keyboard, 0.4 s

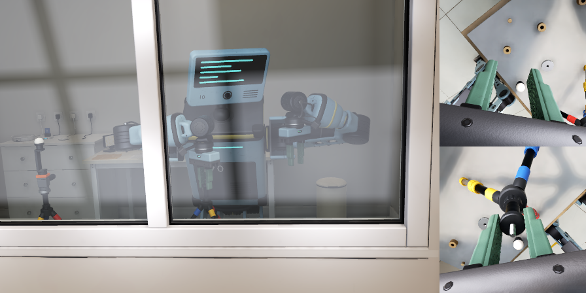R -68 418 1595, 0 100 0, -69 0 72, 26. L 249 348 1602, 1 100 -2, -81 0 -59, 36. Base. Camera 643, -1 17 98, 100 4 0

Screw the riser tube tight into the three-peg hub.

R> e47 x26
